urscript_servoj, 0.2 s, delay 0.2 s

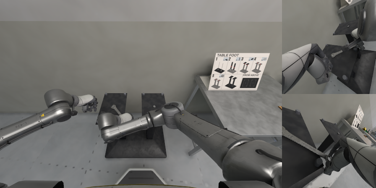R joints 57 -1 -93 88 38 -116 155, 475 99 709, 3 -5 -100, 61 -79 6, 8, tips 17 34 122, 18 68 123, 7 48 68, -11 47 60. L joints 12 68 -33 132 47 -54 23, 504 301 837, 0 0 -100, -82 57 0, 0, tips 22 -47 87, 19 -51 134, 6 -47 80, -11 -43 72. Torso joints 706. Base. Head 0 48. Camera 134 4 1403, 67 0 -74, 0 -100 0
servoj([0.9968, -0.0112, -1.6318, 1.5279, 0.6621, -2.0213, 2.7110]) # right
rq_move(235) # right
set_thumb([0.017, 0.034, 0.122]) # right
set_index([0.018, 0.068, 0.123]) # right
set_middle([0.007, 0.048, 0.068]) # right
set_ring([-0.011, 0.047, 0.060]) # right
servoj([0.2009, 1.1911, -0.5703, 2.2986, 0.8187, -0.9512, 0.4021]) # left
rq_move(255) # left
set_thumb([0.022, -0.047, 0.087]) # left
set_index([0.019, -0.051, 0.134]) # left
set_middle([0.006, -0.047, 0.080]) # left
set_ring([-0.011, -0.043, 0.072]) # left
set_torso([0.706])
set_base([0.000, 0.000, 0.0000])
set_head([0.0014, 0.8367])

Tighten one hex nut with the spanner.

servoj([1.0017, 0.0281, -1.6483, 1.5886, 0.6594, -2.0205, 2.7081]) # right
rq_move(255) # right
set_thumb([0.019, 0.052, 0.115]) # right
set_index([0.021, 0.050, 0.114]) # right
set_thumb([0.022, -0.047, 0.086]) # left
set_index([0.018, -0.051, 0.135]) # left
set_middle([0.007, -0.047, 0.081]) # left
set_ring([-0.011, -0.043, 0.073]) # left
set_base([0.000, 0.000, 0.0001])
set_head([-0.0013, 0.8356])
